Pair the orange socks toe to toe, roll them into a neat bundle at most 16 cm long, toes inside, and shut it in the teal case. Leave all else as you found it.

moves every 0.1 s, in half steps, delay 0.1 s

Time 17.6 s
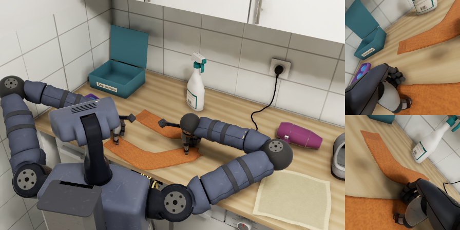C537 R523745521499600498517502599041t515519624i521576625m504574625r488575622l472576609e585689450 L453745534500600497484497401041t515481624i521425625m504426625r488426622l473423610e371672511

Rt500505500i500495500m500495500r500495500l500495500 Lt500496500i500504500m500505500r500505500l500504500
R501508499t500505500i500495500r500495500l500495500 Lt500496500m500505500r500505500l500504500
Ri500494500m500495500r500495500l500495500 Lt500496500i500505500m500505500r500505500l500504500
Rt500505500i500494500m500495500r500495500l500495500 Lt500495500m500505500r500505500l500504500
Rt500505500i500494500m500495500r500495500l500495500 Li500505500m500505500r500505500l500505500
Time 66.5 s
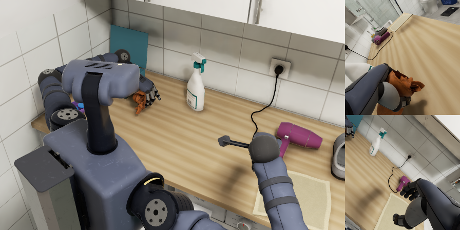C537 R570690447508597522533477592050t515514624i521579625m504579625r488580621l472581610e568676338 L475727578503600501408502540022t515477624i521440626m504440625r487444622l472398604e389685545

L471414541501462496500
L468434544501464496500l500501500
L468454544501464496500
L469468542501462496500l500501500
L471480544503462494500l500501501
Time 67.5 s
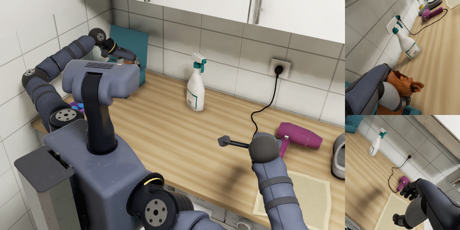C537 R570690447508597522533477592050t515514624i521579625m504579625r488580621l472581610e568676338 L458709603510599507405511472022t515477624i521440626m504440625r487444622l472403606e378682539

L461500551501462496500l500497499
L462500552501462496500l500507503
L462500552501462496500
L462500552503462494500l501500500
L462500552503462494500l501500500
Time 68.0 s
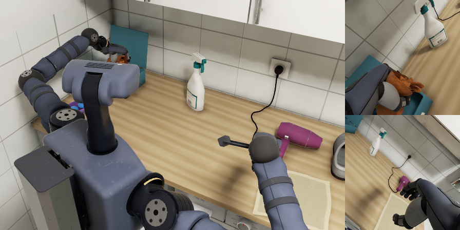C537 R570690447508597522533477592050t515514624i521579625m504579625r488580621l472581610e568676338 L448709617511599512421516441022t515477624i521440626m504440625r487444622l472409609e376682538

L461500551501462496500l501500500
L462500552501462496500l501500500
L462500552503462497500l501500500
L468500547503466497500
L473500538503472497500
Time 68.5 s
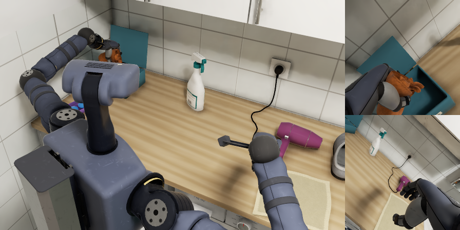C537 R570690447508597522533477592050t515514624i521579625m504579625r488580621l472581610e568676338 L439709631510598516446519418022t515476624i521440626m504440625r487444622l472408608e378682539

L484500523501482499500
L492500509
L499500501500498500500
hold
hold
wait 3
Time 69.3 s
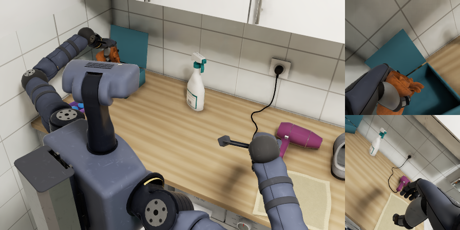C537 R570690447508597522533477592050t515514624i521579625m504579625r488580621l472581610e568676338 L437709635510598518453520414022t515476624i521440626m504440625r487444622l472408608e379683539

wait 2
L501520501
L503542503
L506562503
L506570505501498499500
L507572507
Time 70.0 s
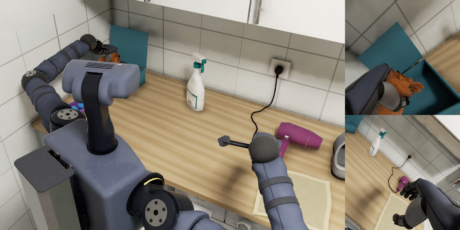C537 R570690447508597522533477592050t515514624i521579625m504579625r488580621l472581610e568676338 L438721635510598518454521414022t515476624i521440626m504440625r487444622l472408608e379684539

L507566507
L507556507
L505548507
L506542508
L505540510
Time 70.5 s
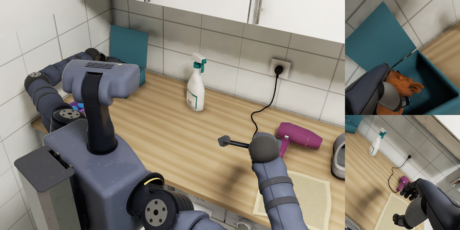C537 R570690447508597522533477592050t515514624i521579625m504579625r488580621l472581610e568676338 L439735637510598518454521414022t515476624i521440626m504440625r487444622l472408608e381687541

L505538510
L505534507
L502518504t500504500i500494500m500493501r500494501l500501500
L501506501t500511501i500482501m500484502r499482501
Lt500515500i500475500m500480501r499471500l500502501
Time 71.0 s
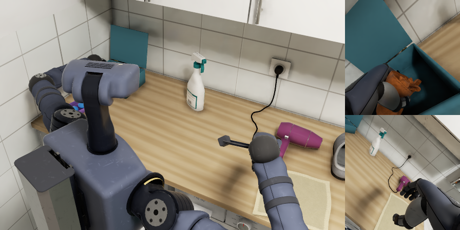C537 R570690447508597522533477592050t515514624i521579625m504579625r488580621l472581610e568676338 L440742639510598518454521414032t515480624i521433626m504433626r487438623l472409608e383689542

L500500500t500515500i500480499m500484500r499479499l500502501
Lt500513500m500488499r501489499
Lt500511499r501494499
hold
Lt501507499
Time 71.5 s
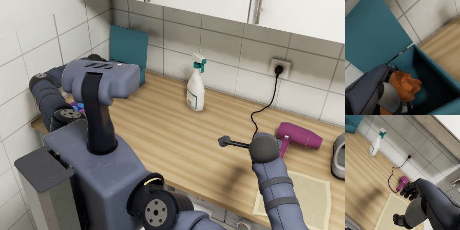C537 R570690446508597522533477591050t515514624i521579625m504579625r488580621l472581610e568676338 L440741639510598518454521414065t515494624i521413625m504414625r487414622l472411609e384689542

hold
L499500499
L499482499t500504500
L500458500t500502501
L500430500501500501500t500497501
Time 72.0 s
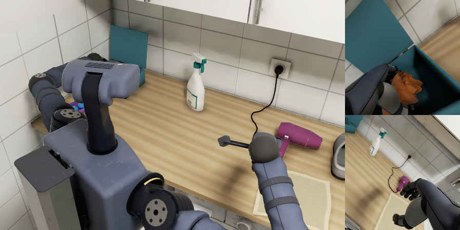C537 R570690447508597522533477592050t515514624i521579625m504579625r488580621l472581610e568676338 L440738639510598518454521414071t515499624i521413625m504414625r487413622l472411609e383688542

L500412500t500494501i500502500m500501500r500506500l500506500
L500408500t500490500i499505500m500502499
L500412500t500486500i499508500m500504500
L500428500t499500500i500498500m500499500r500495500l500494499
L500448500
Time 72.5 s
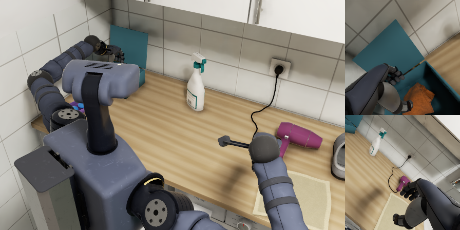C537 R570690447508597522533477592050t515514624i521579625m504579625r488580621l472581610e568676338 L440715639510598519454521414054t515487625i521419625m504416625r487418622l472415609e383685542

L500474500t500507500
Ll501500500
L500500500l500500501
hold
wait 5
L513480501504498498500t500499500i500502500m500502500r500502500l500502500e500492500
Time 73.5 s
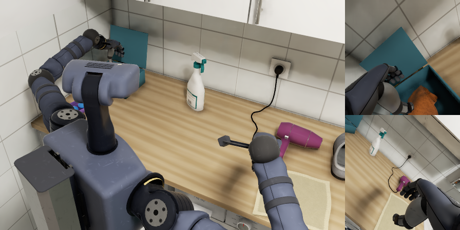C537 R570690447508597522533477592050t515514624i521579625m504579625r488580621l472581610e568676338 L440712639510598519454521414065t515493625i521414625m504414625r487413622l472411609e384684542

L526458505510494495500t500491500i500511500m500510500r500510500l500510500e502490504
L540434507517490494500t500489500i500513500m500512500r500512500l500512500e512492505
L550420508521488492500t500489500i500512500m500512500r500512500l500511500e517494508
L557408509524488489500t500490500i500505500m500505500r500505500l500504500e523490513
L557408512524488489500t500497500i500504500m500504500r500505500l500504500e529486513
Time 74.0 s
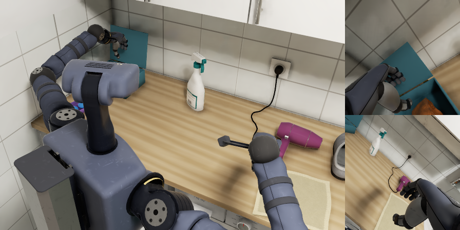C537 R570690447508597522533477591050t515514624i521579625m504579625r488580621l472581610e568676338 L449697641513594532462535414041t515482625i521427625m504426625r487426622l472424609e387682544

L557412518525488490500t500497500
L559420525525488490500t500498499
L555444540517490494500t500490498i500505499m500503499
L548470555t500497499i500501500m500501500
L541494565t500493499i500503500m500502500
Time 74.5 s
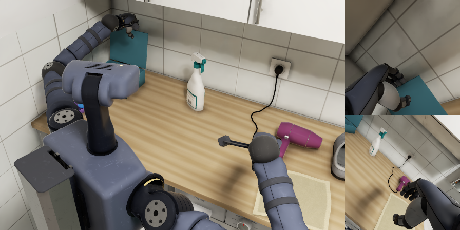C537 R570690446508597522533477591050t515514624i521579625m504579625r488580621l472581610e568676338 L465677649516585550474552419028t515474624i521432625m504430625r487429622l472427609e402678550

L534514561501500499500t500504501i500497501m500499501
L519534539
L505548513m500499500
L493552493
L486548479
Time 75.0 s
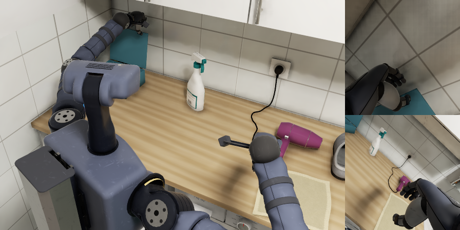C537 R570690447508597522533477592050t515514624i521579625m504579625r488580621l472581610e568676338 L471684659517585550474553419032t515476624i521430626m504430625r487429622l472427609e410680552

L476530456
L466514433
L459510421e407502466
L457522420
L459538424
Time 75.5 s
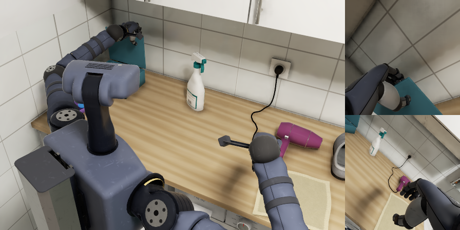C537 R570690446508597522533477592050t515514624i521579625m504579625r488580621l472581610e568676338 L463689644517584551474554420032t515477624i521430626m504430625r487428622l472426609e389683545

L462550429r500502499l501502500
L465562435r500503499
L468562440r500501500l500501500
L471564443l500499500
L477564449r500499500l500499500
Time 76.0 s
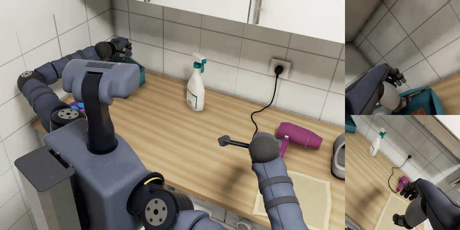C537 R570690447508597522533477592050t515514624i521579625m504579625r488580621l472581610e568676338 L453703626517584551474553420033t515477624i521430626m504430625r487430621l473428609e372682534

L481564461t500499500
L486564471
L489556479
L492544485
L492532488t499499500
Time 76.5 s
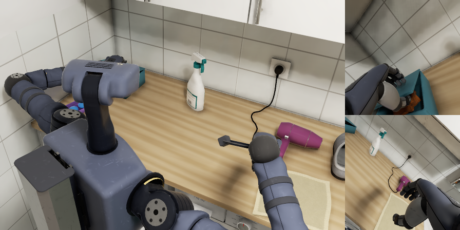C537 R570690447508597522533477592050t515514624i521579625m504579625r488580621l472581610e567676338 L448719617517585550474553419033t515477624i521430626m504430625r487429621l473427609e367681529

L494524489
L494516489
L494510489
L492508488
L492508488
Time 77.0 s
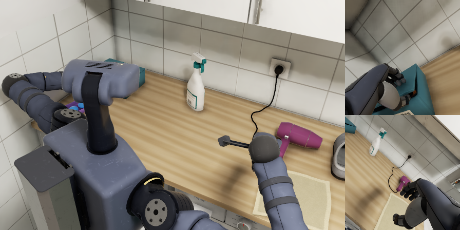C537 R570690447508597522533477592050t515514624i521579625m504579625r488580621l472581610e567676338 L447724614517585550474553419029t515474624i521430626m504430625r487429621l473427609e365680527

Lt500504500
hold
hold
hold
L500498497
L492492485
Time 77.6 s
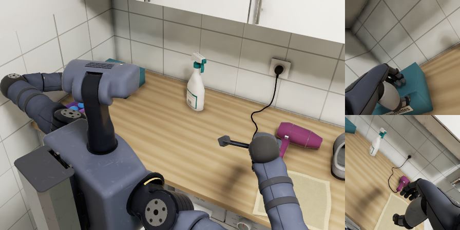C537 R570690447508597522533477592050t515514624i521579625m504579625r488580621l472581610e567676338 L446725613517585550474553419032t515477624i521430626m504430625r487429621l473427609e364680527

L485482472t500504500i500496499m500495500r500496500l500495500e482496478
L482468464t500513500i500487499m500487500r500487500l500487500e473496467
L481456461t500520500i500480500m500482500r500481501l500480498e473494464
L480440460500500503500t500520500i500481500m500481500r500483501l500483497e476484461
L480428460r500488500e473484459
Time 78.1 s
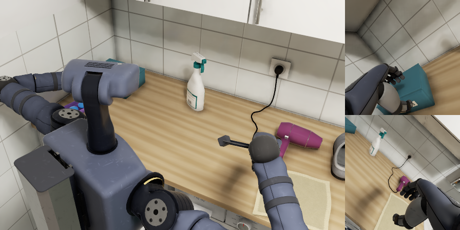C537 R570690447508597522533477592050t515514624i521579625m504579625r488580621l472581610e568676338 L441715604516585551474553419069t515495624i521411626m504412625r487411622l472408608e358678518

L481424461t500506500i500495500e477484460
L483426465e479486464
L485448472
L489462482
L495484490
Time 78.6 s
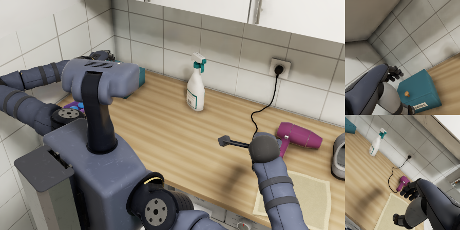C537 R570690446508597522533477592050t515514624i521579625m504579625r488580621l472581610e567676338 L437699596516585551473553419081t515501624i521406625m504406625r487405622l472405607e353675510

hold
hold
hold
hold
hold
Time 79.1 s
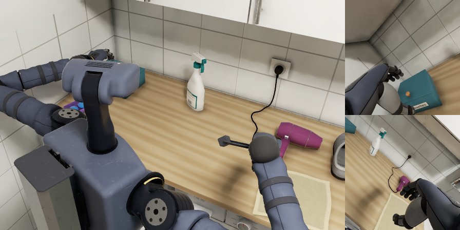C537 R570690447508597522533477592050t515514624i521579625m504579625r488580621l472581610e567676338 L437698595516585550473553419081t515501624i521406625m504406625r487405622l472405607e353675510

hold
hold
hold
hold
hold
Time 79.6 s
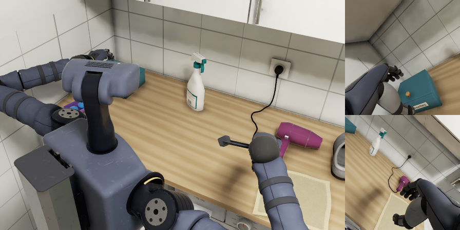C537 R570690447508597522533477592050t515514624i521579625m504579625r488580621l472581610e567676338 L437698595516585550473553419081t515501624i521406625m504406625r487405622l472405607e353675510

done
